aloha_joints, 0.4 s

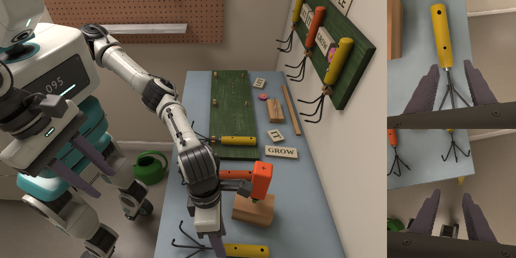R joints 112 46 -75 127 -77 96 -98, 376 -136 1134, 33 11 -94, 5 -99 -10, 40. L joints 72 -12 -55 44 43 -87 68, 621 -76 930, 27 -11 -96, 34 -92 21, 44. Torso joints 382. Base. Camera 676 -282 1545, -33 62 -71, 90 43 -5
[1.265, -0.216, -0.958, 0.776, 0.747, -1.512, 1.187, 0.34, 1.955, 0.807, -1.317, 2.223, -1.350, 1.673, -1.710, 0.31, 0.382, 0.000, 0.000, 0.000]

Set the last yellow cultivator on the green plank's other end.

[1.261, -0.219, -0.958, 0.775, 0.744, -1.505, 1.187, 0.35, 1.955, 0.808, -1.316, 2.223, -1.349, 1.673, -1.710, 0.31, 0.382, 0.000, 0.000, 0.000]
